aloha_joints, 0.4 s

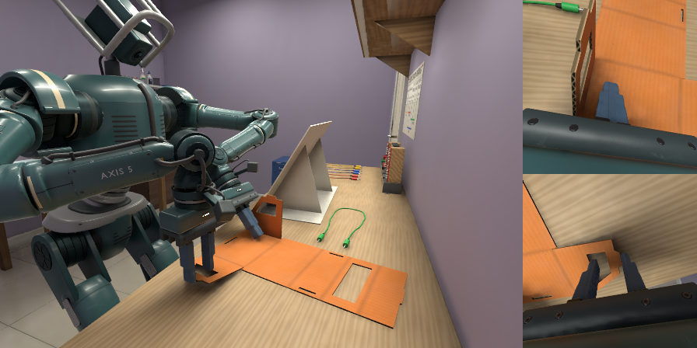R joints 63 48 -64 106 75 -98 64, 445 -212 31, 1 3 -100, -18 -98 -4, 33. L joints 86 17 -107 113 -143 78 -82, 462 -7 18, 64 -11 -76, -17 -99 0, 0. Torso joints 369. Base. Camera 719 -581 303, -39 90 -22, 92 40 2
[1.497, 0.305, -1.865, 1.980, -2.494, 1.358, -1.424, 0.00, 1.100, 0.831, -1.116, 1.857, 1.313, -1.715, 1.111, 0.30, 0.369, 0.000, 0.000, 0.000]

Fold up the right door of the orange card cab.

[1.487, 0.305, -1.871, 1.966, -2.490, 1.340, -1.429, 0.00, 1.069, 0.901, -0.971, 1.885, 1.485, -1.590, 1.057, 0.29, 0.369, 0.000, 0.000, 0.000]
